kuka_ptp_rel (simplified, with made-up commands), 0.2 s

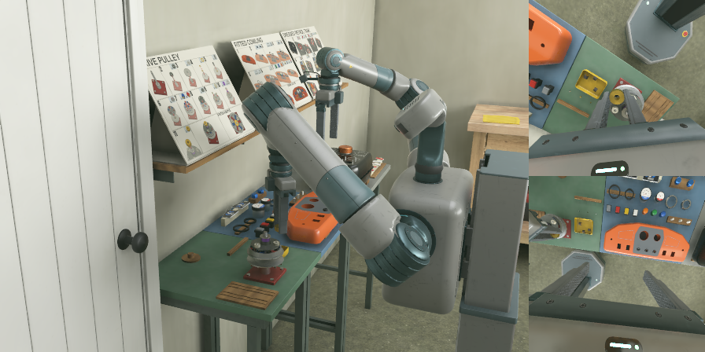R joints 149 63 -113 108 -56 111 -133, 432 -404 1154, 0 0 -100, 0 -100 0, 128. L joints 132 -7 -121 98 -46 57 120, 482 -129 943, 0 0 -100, -65 76 0, 32. Torso joints 580. Camera -115 1371 1632, 38 -87 -31, -92 -40 0

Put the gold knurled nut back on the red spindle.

R: PTP_REL {A1 0.00, A2 0.05, A3 -0.01, A4 -0.02, A5 -0.03, A6 0.02, A7 -0.05}
L: PTP_REL {A1 2.42, A2 1.40, A3 -3.64, A4 0.48, A5 3.41, A6 -0.86, A7 9.97}
L: GRIP(22.3)
